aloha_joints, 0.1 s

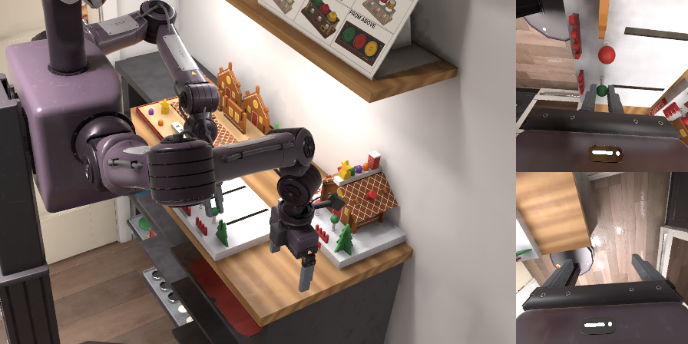R joints -2 120 -4 122 -68 22 126, 363 -401 191, 0 0 -100, 0 -100 0, 110. L joints 91 24 -107 116 -54 -9 94, 360 -44 66, 4 -34 -94, 99 10 1, 20. Torso joints 771. Base. Camera -205 -1249 1169, 40 70 -59, 89 -45 6
[1.583, 0.422, -1.866, 2.032, -0.948, -0.164, 1.642, 0.18, -0.027, 2.101, -0.067, 2.136, -1.190, 0.391, 2.202, 1.00, 0.771, 0.000, 0.000, 0.000]

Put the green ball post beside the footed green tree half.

[1.582, 0.419, -1.867, 2.031, -0.950, -0.165, 1.644, 0.32, -0.026, 2.101, -0.068, 2.136, -1.190, 0.391, 2.202, 1.00, 0.771, 0.000, 0.000, 0.000]
